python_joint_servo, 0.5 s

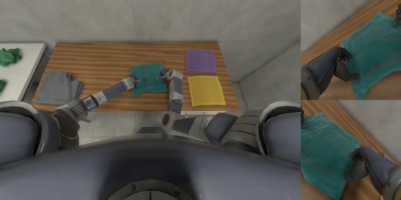R joints -43 28 61 59 -2 -41 -31, 566 -101 848, 0 7 -100, 98 20 2, 59, tips 15 10 124, 21 84 126, 4 84 126, -12 84 122, -28 86 110. L joints 40 37 -99 70 1 -47 74, 525 122 847, 3 -6 -100, -99 -13 -2, 59, tips 15 -9 125, 21 -84 126, 4 -84 125, -13 -85 122, -28 -86 110. Torso joints 765. Base. Head 0 69. Camera 91 1 1600, 36 0 -93, 0 -100 0
right.servo_j([-0.757, 0.483, 1.062, 1.023, -0.041, -0.712, -0.533])
right.gripper.move(0.059)
right.move_thumb(0.015, 0.010, 0.124)
right.move_index(0.021, 0.084, 0.126)
right.move_middle(0.004, 0.084, 0.126)
right.move_ring(-0.012, 0.084, 0.122)
right.move_little(-0.028, 0.086, 0.110)
left.servo_j([0.702, 0.642, -1.724, 1.215, 0.024, -0.816, 1.288])
left.gripper.move(0.059)
left.move_thumb(0.015, -0.009, 0.125)
left.move_index(0.021, -0.084, 0.126)
left.move_middle(0.004, -0.084, 0.125)
left.move_ring(-0.013, -0.085, 0.122)
left.move_little(-0.028, -0.086, 0.110)
torso.move(0.765)
base.move(0.000, 0.000, 0.000)
head.move(-0.001, 1.201)

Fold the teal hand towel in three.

right.servo_j([-0.953, 0.306, 1.097, 1.197, 0.045, -0.736, -0.417])
right.gripper.move(0.031)
right.move_thumb(0.015, 0.020, 0.123)
right.move_index(0.021, 0.072, 0.125)
right.move_middle(0.004, 0.073, 0.125)
right.move_ring(-0.012, 0.074, 0.122)
right.move_little(-0.028, 0.076, 0.110)
left.servo_j([0.849, 0.572, -1.849, 1.337, -0.078, -0.870, 1.325])
left.gripper.move(0.035)
left.move_thumb(0.015, -0.024, 0.123)
left.move_index(0.021, -0.070, 0.124)
left.move_middle(0.004, -0.072, 0.124)
left.move_ring(-0.013, -0.073, 0.122)
left.move_little(-0.028, -0.075, 0.109)
head.move(0.000, 1.199)
